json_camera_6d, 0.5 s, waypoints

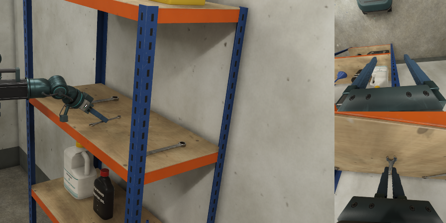R -247 28 1548, 55 47 69, -63 -31 71, 9. L -759 -5 1761, -9 93 34, -62 -32 71, 80. Camera 1702, 9 -94 -34
{"right": {"position": [-0.247, 0.028, 1.548], "rotation": [-0.552, 0.825, -0.120, -0.626, -0.315, 0.714], "gripper": 0.009}, "left": {"position": [-0.759, -0.005, 1.761], "rotation": [-0.778, 0.144, -0.611, -0.621, -0.324, 0.714], "gripper": 0.080}}

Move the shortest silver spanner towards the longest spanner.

{"right": {"position": [-0.247, 0.042, 1.553], "rotation": [-0.595, 0.785, -0.172, -0.625, -0.317, 0.714], "gripper": 0.042}, "left": {"position": [-0.759, -0.005, 1.761], "rotation": [-0.778, 0.146, -0.611, -0.621, -0.324, 0.714], "gripper": 0.080}}
